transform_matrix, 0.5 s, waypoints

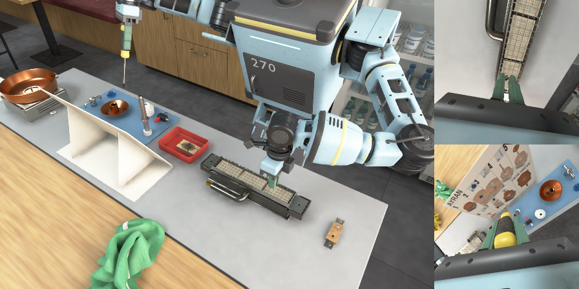R 394 -408 380, 32 1 -95, -46 -87 -16, 29. L 415 169 101, -1 0 -100, -100 1 1, 10. Base. Camera 1006 387 802, -60 -43 -67, -57 82 -1
right matrix: 0.828 -0.457 0.325 0.394 -0.486 -0.874 0.008 -0.408 0.280 -0.164 -0.946 0.380; gripper: 0.029
left matrix: -0.011 -1.000 -0.011 0.415 -1.000 0.011 0.003 0.169 -0.003 0.011 -1.000 0.101; gripper: 0.010
base: 0.000 0.000 0.000

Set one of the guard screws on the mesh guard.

right matrix: 0.828 -0.457 0.325 0.394 -0.486 -0.874 0.009 -0.408 0.280 -0.165 -0.946 0.381; gripper: 0.000
left matrix: -0.011 -1.000 -0.011 0.408 -1.000 0.011 -0.001 -0.019 0.001 0.011 -1.000 0.100; gripper: 0.000
